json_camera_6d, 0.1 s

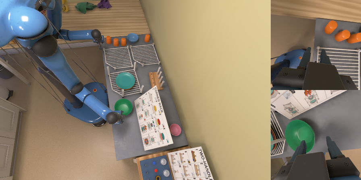R -107 209 1111, 17 15 97, 4 99 -16, 64. L -334 -455 1348, -11 -7 99, 99 -7 11, 32. Base. Camera 1997, 7 -44 -90
{"right": {"position": [-0.107, 0.209, 1.111], "rotation": [0.984, -0.065, -0.167, 0.039, 0.987, -0.157], "gripper": 0.064}, "left": {"position": [-0.334, -0.455, 1.348], "rotation": [-0.057, -0.996, -0.074, 0.992, -0.065, 0.108], "gripper": 0.032}, "base": [0.000, 0.000, 0.000]}

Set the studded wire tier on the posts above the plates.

{"right": {"position": [-0.106, 0.212, 1.111], "rotation": [0.984, -0.064, -0.166, 0.038, 0.988, -0.153], "gripper": 0.064}, "left": {"position": [-0.334, -0.453, 1.346], "rotation": [-0.056, -0.995, -0.079, 0.992, -0.065, 0.110], "gripper": 0.032}, "base": [-0.001, 0.008, 0.007]}
